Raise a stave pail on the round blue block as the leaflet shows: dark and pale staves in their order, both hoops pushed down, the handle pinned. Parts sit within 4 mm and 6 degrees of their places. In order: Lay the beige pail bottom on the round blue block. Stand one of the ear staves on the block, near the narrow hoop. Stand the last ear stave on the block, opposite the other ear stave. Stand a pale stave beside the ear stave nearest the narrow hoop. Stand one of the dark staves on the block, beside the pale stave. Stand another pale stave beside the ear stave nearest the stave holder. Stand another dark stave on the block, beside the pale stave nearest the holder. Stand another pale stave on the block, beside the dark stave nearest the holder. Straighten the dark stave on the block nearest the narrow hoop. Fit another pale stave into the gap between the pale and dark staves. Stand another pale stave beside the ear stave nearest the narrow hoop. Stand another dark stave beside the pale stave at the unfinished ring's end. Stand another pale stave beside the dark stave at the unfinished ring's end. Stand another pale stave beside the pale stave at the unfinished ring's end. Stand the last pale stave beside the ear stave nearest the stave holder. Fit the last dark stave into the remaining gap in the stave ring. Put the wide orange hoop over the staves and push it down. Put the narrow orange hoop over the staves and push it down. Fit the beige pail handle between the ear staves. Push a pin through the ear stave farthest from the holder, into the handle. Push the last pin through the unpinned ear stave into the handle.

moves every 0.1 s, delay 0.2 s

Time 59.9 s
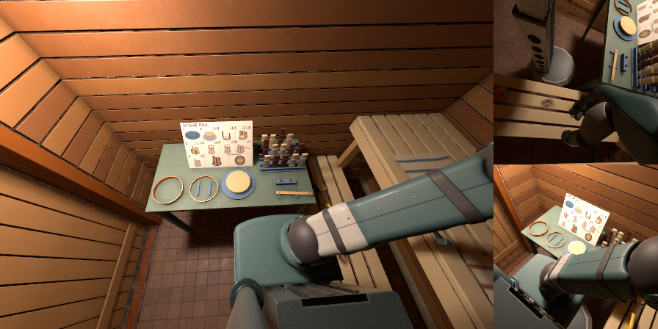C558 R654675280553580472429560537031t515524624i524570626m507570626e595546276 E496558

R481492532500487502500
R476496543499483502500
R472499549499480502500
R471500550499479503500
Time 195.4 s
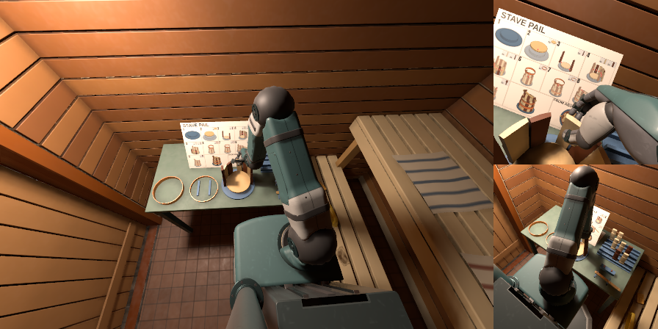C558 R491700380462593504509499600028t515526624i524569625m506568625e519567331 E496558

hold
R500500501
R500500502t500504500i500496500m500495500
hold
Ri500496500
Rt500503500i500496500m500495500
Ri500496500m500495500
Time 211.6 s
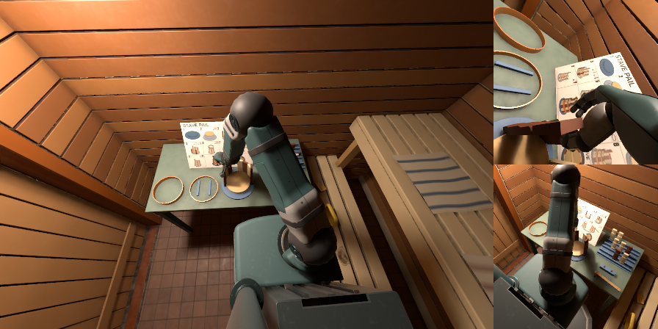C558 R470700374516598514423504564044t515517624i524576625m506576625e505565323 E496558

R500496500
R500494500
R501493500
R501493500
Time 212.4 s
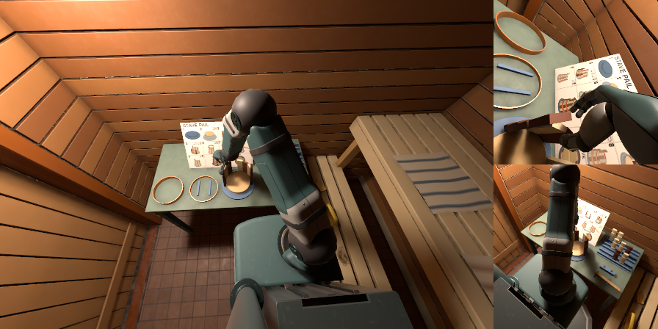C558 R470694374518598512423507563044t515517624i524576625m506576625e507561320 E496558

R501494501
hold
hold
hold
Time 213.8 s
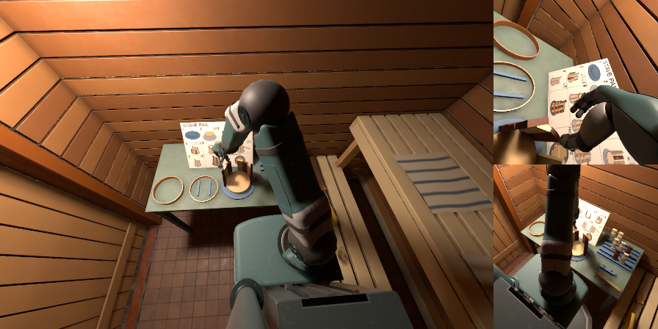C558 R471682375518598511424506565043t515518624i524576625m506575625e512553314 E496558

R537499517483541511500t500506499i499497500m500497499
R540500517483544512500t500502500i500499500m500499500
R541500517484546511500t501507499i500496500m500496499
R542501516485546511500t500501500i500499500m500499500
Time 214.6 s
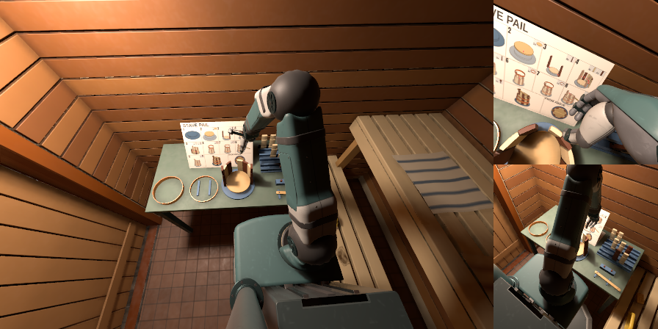C558 R498679386470591472524536590027t515527624i523569625m506569625e527552321 E496558

R541501512489546506500
R540501512489546505500
R539501512489546504500
R537500512490546503500
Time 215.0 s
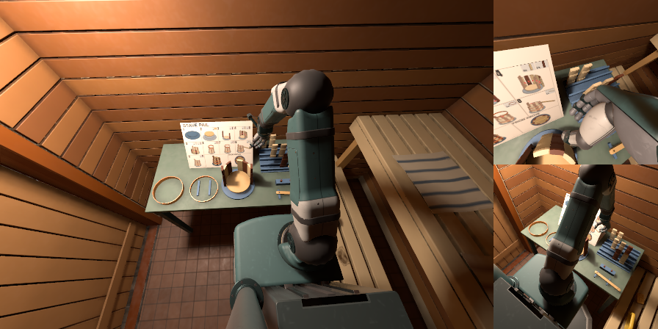C558 R514679392444582487570555546030t515524624i523569625m506569626e535554325 E496558

R536500511490546502500
R535500511490544500500
R535500512489544499500
R533500513490544498500
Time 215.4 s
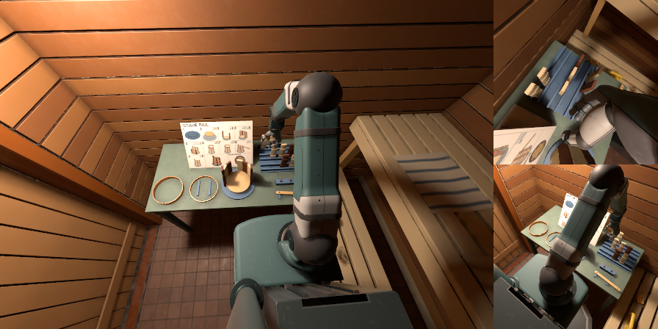C558 R530679398441579516577561483030t515524624i523569625m506569626e541558329 E496558

R532500513490544496500
R532500513489543495500
R530504513490541494500
R524517511492533494500
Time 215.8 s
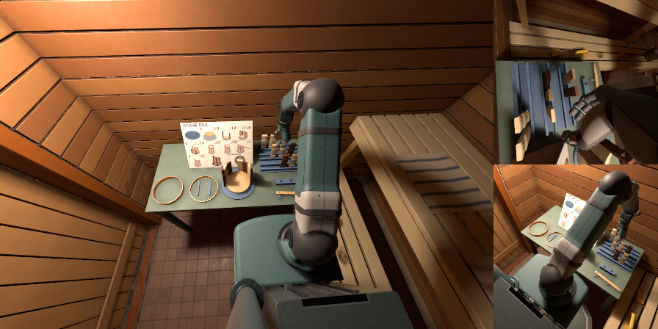C558 R547679405463585537548551429030t515524624i523569625m506569626e547564334 E496558

R517529508494524495500
R509529505497514497500
R503521502
R500511500
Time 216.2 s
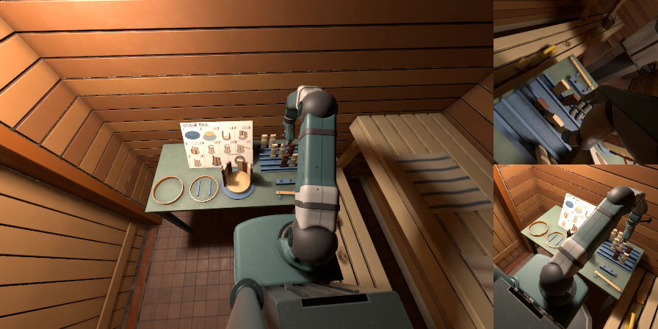C558 R559686409490592537510538408030t515524624i523569625m506569626e551578342 E496558

R500503500500500500500
hold
hold
R499509500
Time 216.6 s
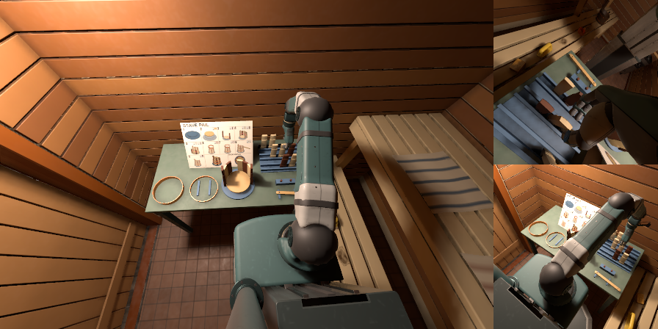C558 R560692410493593536506537407030t515524624i523569625m506569626e552583344 E496558

R499519500
R500523501
R500521500
R500513499
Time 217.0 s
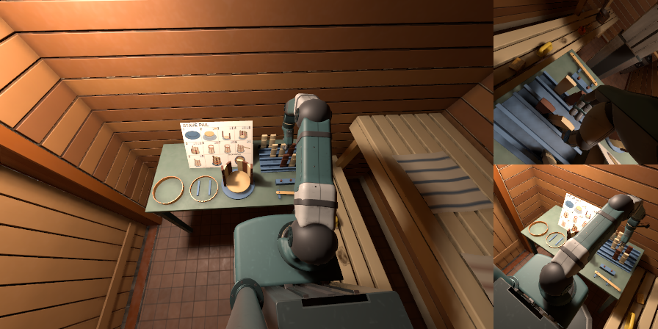C558 R560696410493593536506537407030t515524624i523569625m506569626e552586345 E496558

hold
hold
Rt500504500i501496500m500494499
hold
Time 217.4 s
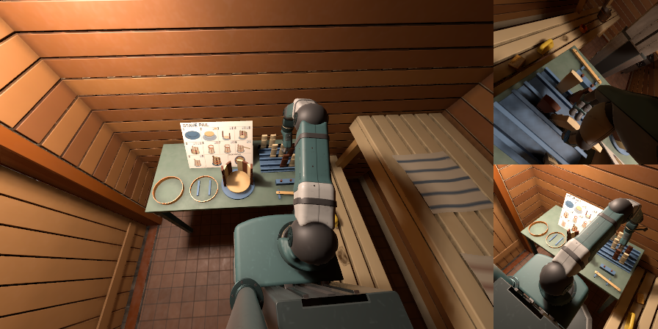C558 R560702410493593536506537407030t515524624i523569625m506569626e552590346 E496558

Ri500496500
Rt500503500i500495500m500496500
Rt500503500i500495500m500496500
Rt500503500i500495500m500496500
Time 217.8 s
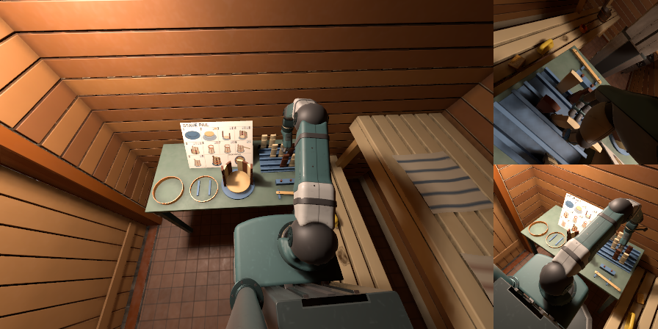C558 R560702410493593536506537407022t515527624i524566625m506564625e552590346 E496558

Rt500504500i500495500m500496500
Ri500495500m500496500
Rt500504500i500495500m500496500
Rt500499500i499500500m500498500
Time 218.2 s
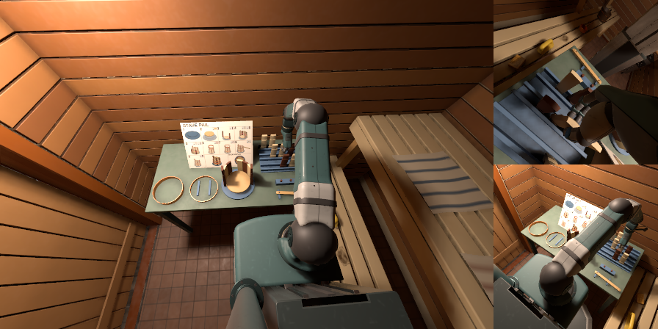C558 R560702410493593536506537407014t515531624i524560625m506559625e552590346 E496558

Rt500505499i499498499m500499499
Rt501510497i499496498m500497498
Rt501514496i499494498m500496498
Ri499494498
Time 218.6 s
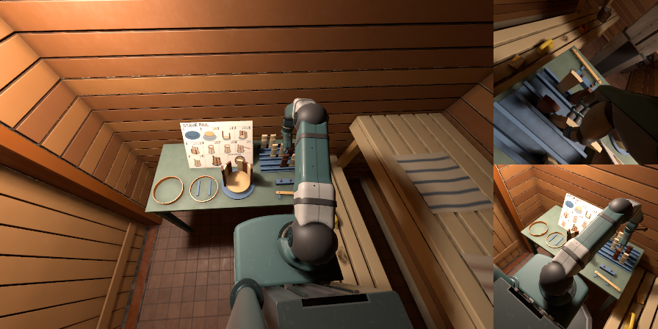C558 R560702410493593536506537407011t515531624i524558625m506557625e552590346 E496558

Ri499493498m499494498
hold
hold
R500493500
R500484500
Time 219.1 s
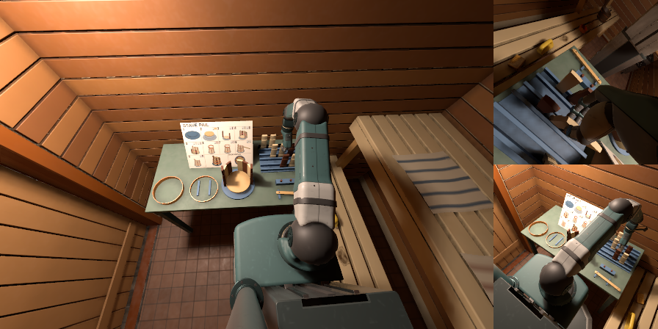C558 R560702410493593536506537407009t515533624i524557625m506557625e552590346 E496558

R501475496
R501468491
R501459489
R501452489
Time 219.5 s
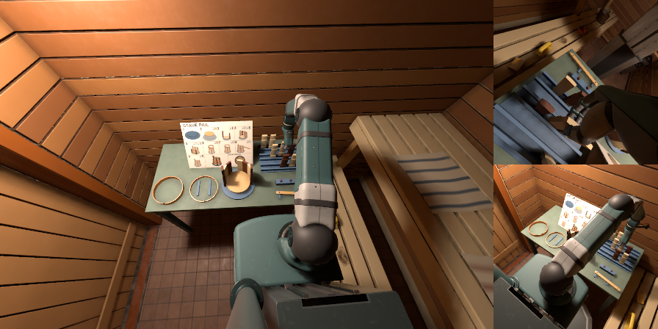C558 R560692408493593537506537407007t515534624i524556625m506556625e552581343 E496558

R500445493
R500441498
R499440500500498500500
R496442500501495501500
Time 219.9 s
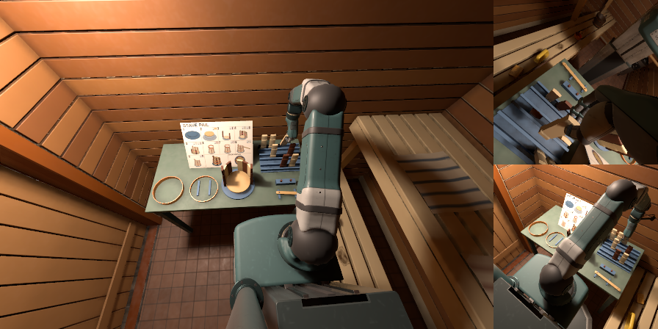C558 R560668405493593537506537407007t515534624i524556625m506556625e551566335 E496558

R487455498502484503500
R478469497503472506500
R471485497505464507500
R468496497506459507500
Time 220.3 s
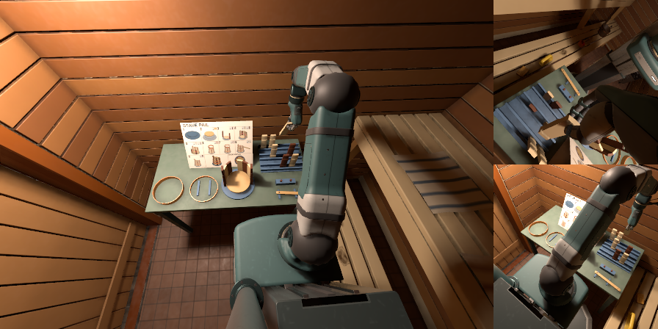C558 R555650405482591537520541411007t515534624i524556625m506556625e549557328 E496558

R466500497506456507500
R465501497506456507500
R464501497506455506500
R464500498506455505500
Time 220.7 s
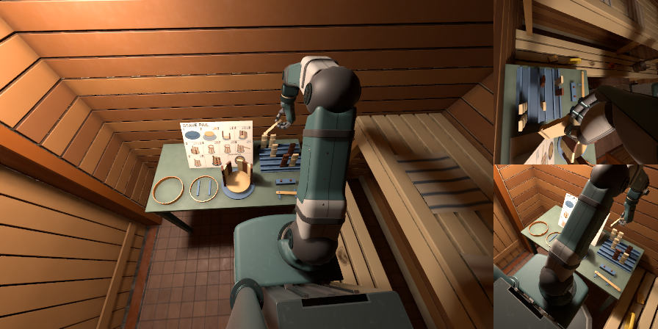C558 R540647403452585524563552442007t515534624i524556625m506556625e545552323 E496558

R464500499506454504500
R464500499506454503500
R463500498506454503500
R461500498506453502500
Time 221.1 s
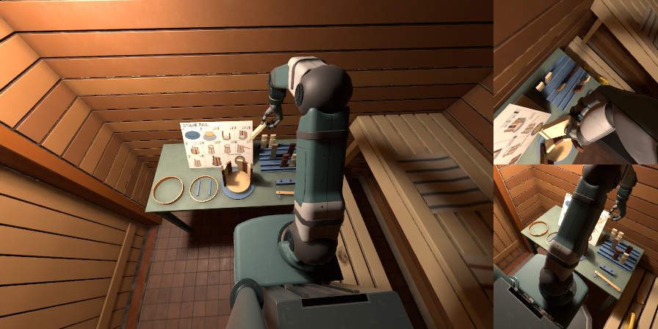C558 R521647400441580488580560507007t515534624i524556625m506556625e538550321 E496558

R460499498506452501500
R460499498507453501500
R459499498507453500500
R458499496507452499500
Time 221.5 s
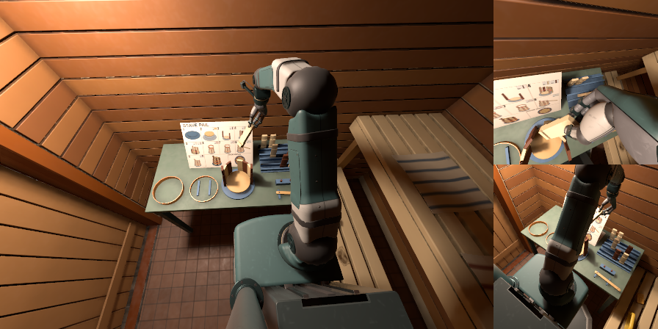C558 R506647398456581460557559557007t515534624i524556625m506556625e533551321 E496558

R458501495507452498500
R459505495507454498500
R465518497506462498500
R474534499505472498500
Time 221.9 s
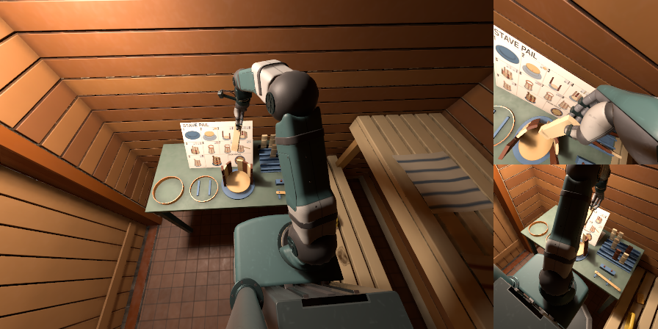C558 R489648396492586450503551586007t515534624i524556625m506556625e525553321 E496558

R485549501503485499500
R494557503501495500500
R498561504
R499561504t500511497m500494497
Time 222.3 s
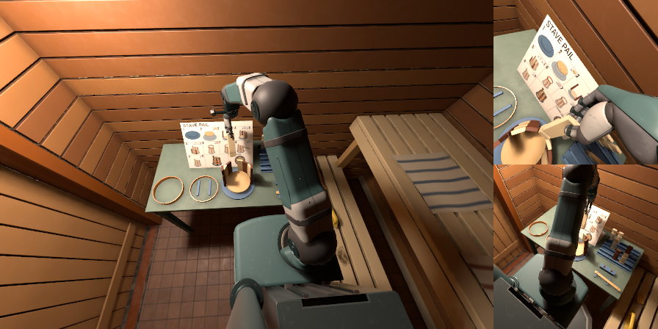C558 R481665396512589455473546585007t515534624i524556625m506556625e518560325 E496558

R500557503
R500551503
R500537502
R501523501
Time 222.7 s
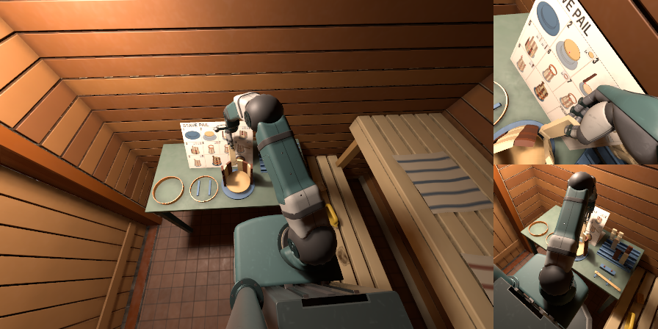C558 R480690398512588455473547584007t515534624i524556625m506556625e514574333 E496558

R501511501
hold
hold
hold
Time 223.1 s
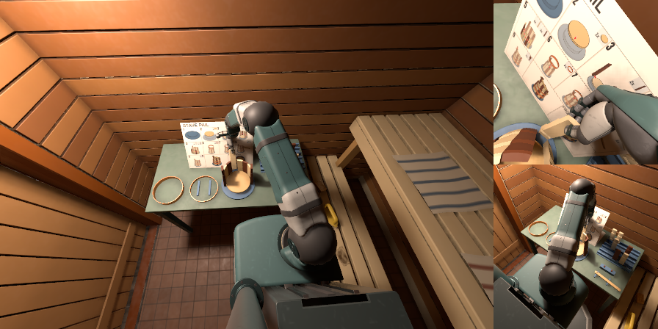C558 R480699398512589455473546585007t515534624i524556625m506556625e512582337 E496558

R503500494502500501500
R505502488503499501500
R505503488502498501500
R504504491502499500500
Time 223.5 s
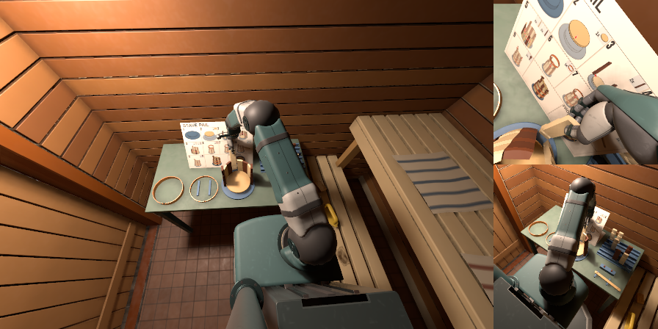C558 R481700396511590458472544586007t515534624i524556625m506556625e513579336 E496558

R502505494
R501506496500500500500t500508498i499495499m500495498
Rt500503499i500498499m500498499
R500501499t500499500i500501500m500501500
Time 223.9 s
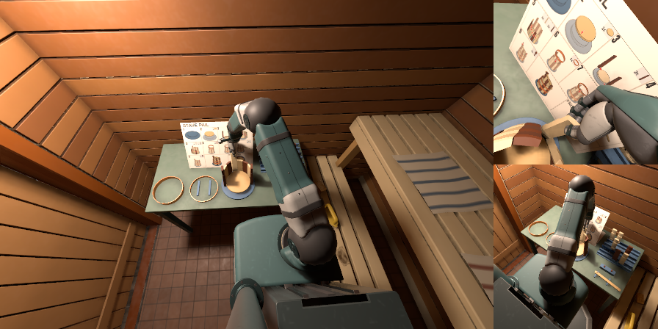C558 R482701393511591459471542586007t515534624i524556625m506556625e513578335 E496558

Rt500497500i500504500m500503500
Rt500497500i500504500m500504500
hold
Rt500499500i500504500m500504500
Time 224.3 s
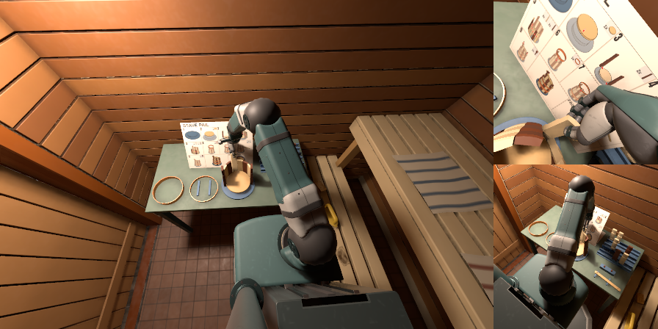C558 R482702393511591459471542586012t515532624i524558625m507558625e513578335 E496558

Rt500501500
R501500499t500501500
R501499495
R500498491
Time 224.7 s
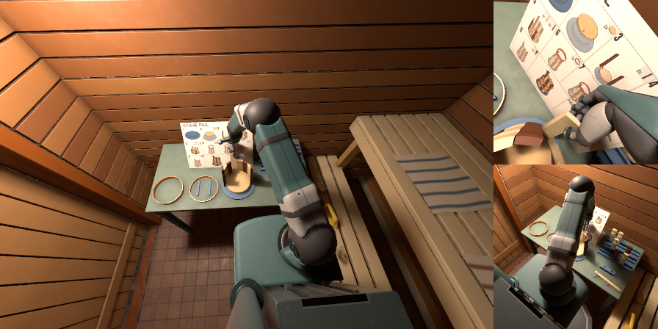C558 R482702393511591459471542586017t515530624i524562625m507562625e513578335 E496558

R500497487
R501496483
R502497482t500499500
R503499484500500500500
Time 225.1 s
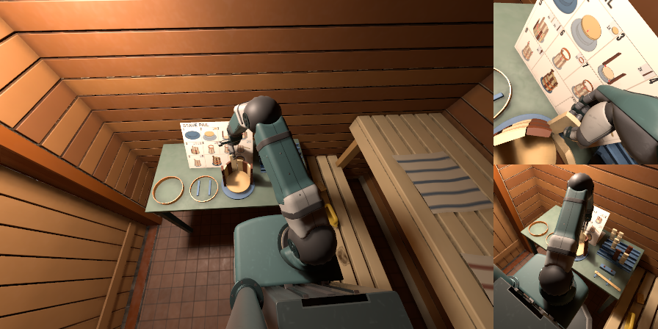C558 R482701387511591459471542586017t515531624i524563625m507563625e513574333 E496558

R504500486
R503500489t500494500i500506500m500506500
hold
hold
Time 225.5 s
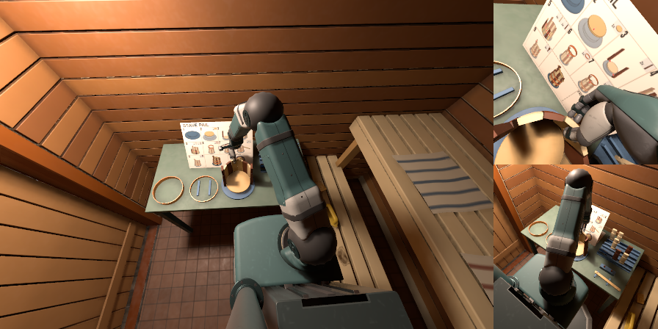C558 R484701382510591459471542586018t515530624i524563625m507563625e513571331 E496558

R500500500
hold
hold
hold
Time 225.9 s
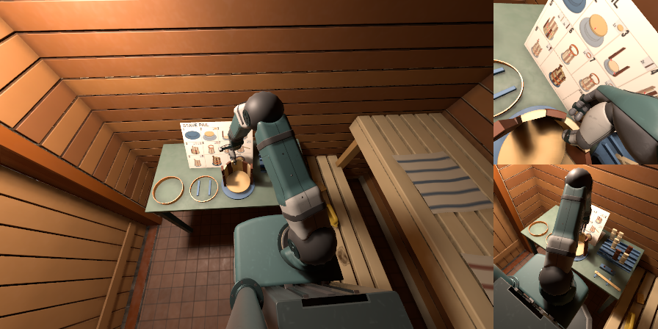C558 R484701381511591459471542586029t515525624i524569625m507569625e513570331 E496558

hold
R500493500
R500484500
R500472500
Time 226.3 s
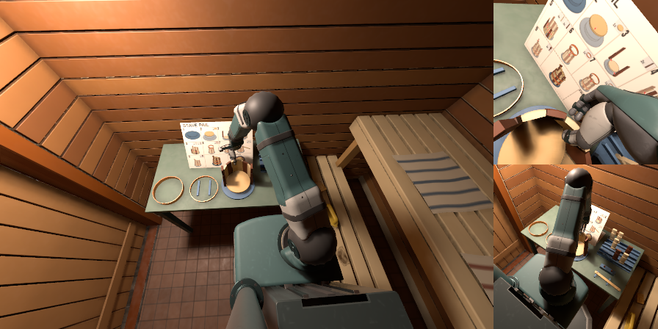C558 R484700381511591459471542586029t515525624i524569625m507569625e513570331 E496558

R501464499m500501500
R505467500499504500500
R511477501497511501500
R523489504495523502500
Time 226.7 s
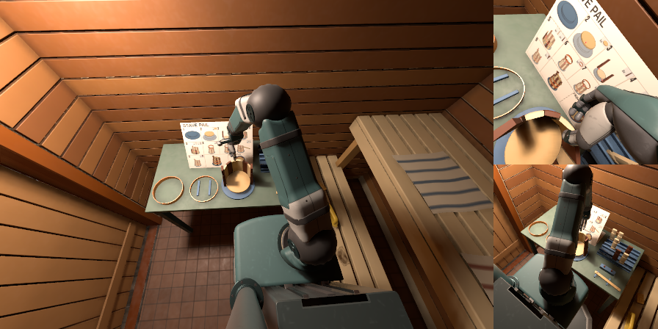C558 R484688381510591459472542586029t515525624i524569625m507569625e515563326 E496558

R535497505493534502500
R543500505492542503500
R547500505493545503500
R548500504493546502500
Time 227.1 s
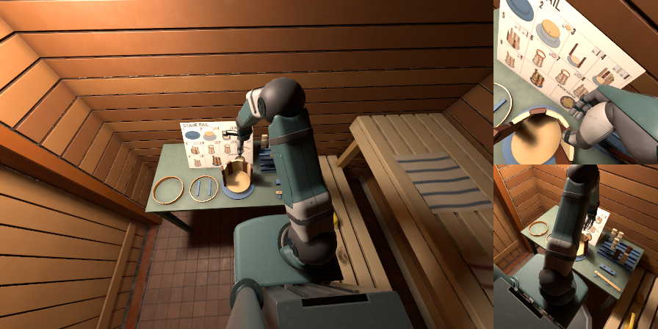C558 R497683382484586452514550585029t515525624i524569625m507570625e524558326 E496558

R547501503492546501500
R546501503493545501500
R546501502494545500500
R545500501493545500500
